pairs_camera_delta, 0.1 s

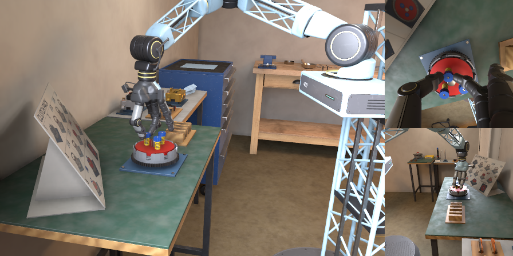R -155 11 1244, -4 95 30, 54 -23 81, 18, tips 0 -23 175, 30 102 174, 0 18 177, -30 98 176. Base. Camera 1353, 3 -95 -30

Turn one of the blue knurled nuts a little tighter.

position x=-1 y=-1 z=+0 rotation rx=-0.1 ry=+3.3 rz=+1.0 grip=-15 thumb thumb_x=+0 thumb_y=+26 thumb_z=-11 index index_x=+0 index_y=+5 index_z=-4 middle middle_x=+0 middle_y=-35 middle_z=-19 ring ring_x=+0 ring_y=+0 ring_z=+0 | base forward=+0 left=+0 turn_left=+0.0
